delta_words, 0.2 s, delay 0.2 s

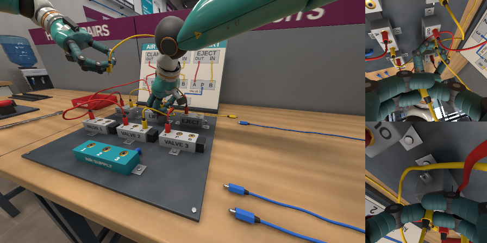R -70 150 419, -22 82 53, -73 22 -65, 2, tips 0 -11 128, 12 3 128, -12 13 131. L -214 13 395, 75 66 -3, 31 -31 90, 0, tips 0 10 130, 12 0 128, -12 -12 131. Base. Head 0 26. Camera 1056, 0 43 90, 100 0 0

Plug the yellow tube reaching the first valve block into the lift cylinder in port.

R right 1 up 6 tipaway 0 open 21t500491501i500519503m500505500 L up 1t500493496i500501499m500512493 B500500500
